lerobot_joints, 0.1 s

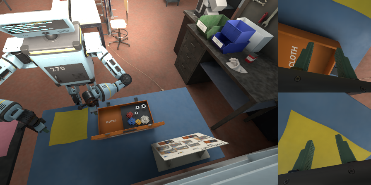R joints 92 40 -103 100 -99 74 -69, 448 -204 92, 0 -1 -100, -76 -65 1, 44. L joints 59 37 -64 115 61 -102 -17, 375 163 100, 0 0 -100, -100 -9 0, 43. Torso joints 510. Base. Camera 904 353 1041, -55 18 -81, 23 97 5
{"right_j1.pos": 92.2, "right_j2.pos": 40.3, "right_j3.pos": -103.1, "right_j4.pos": 99.8, "right_j5.pos": -99.0, "right_j6.pos": 74.1, "right_j7.pos": -69.3, "right_grip.pos": 40, "left_j1.pos": 59.0, "left_j2.pos": 37.3, "left_j3.pos": -63.9, "left_j4.pos": 114.8, "left_j5.pos": 61.2, "left_j6.pos": -101.8, "left_j7.pos": -17.4, "left_grip.pos": 39, "t1.pos": 510.1, "forward.pos": 0.0, "left.pos": 0.0, "turn_left.pos": 0.0}

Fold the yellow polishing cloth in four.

{"right_j1.pos": 91.3, "right_j2.pos": 40.5, "right_j3.pos": -102.7, "right_j4.pos": 100.8, "right_j5.pos": -100.2, "right_j6.pos": 73.9, "right_j7.pos": -59.3, "right_grip.pos": 40, "left_j1.pos": 59.9, "left_j2.pos": 32.6, "left_j3.pos": -65.6, "left_j4.pos": 111.3, "left_j5.pos": 59.7, "left_j6.pos": -101.3, "left_j7.pos": -19.1, "left_grip.pos": 39, "t1.pos": 510.3, "forward.pos": 0.0, "left.pos": 0.2, "turn_left.pos": 0.0}
